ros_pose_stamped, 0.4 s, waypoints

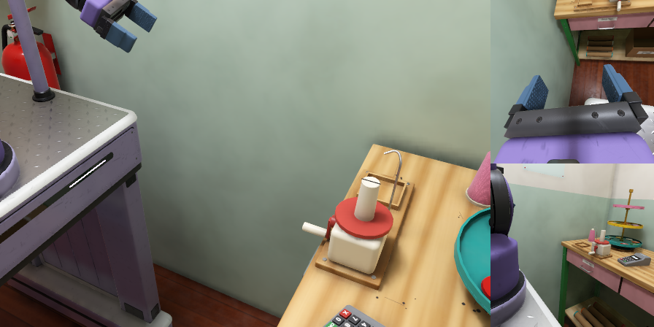R 363 300 273, 80 23 -56, 24 -97 -5, 93. Camera 973 -403 600, -37 72 -59, 89 46 0
pose: {position: {x: 0.3633, y: 0.3001, z: 0.2734}, orientation: {x: -0.878, y: -0.096, z: -0.462, w: 0.080}}
gripper: {position: 0.0930}

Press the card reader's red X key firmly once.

pose: {position: {x: 0.4179, y: 0.3157, z: 0.2707}, orientation: {x: -0.891, y: -0.075, z: -0.443, w: 0.070}}
gripper: {position: 0.0469}
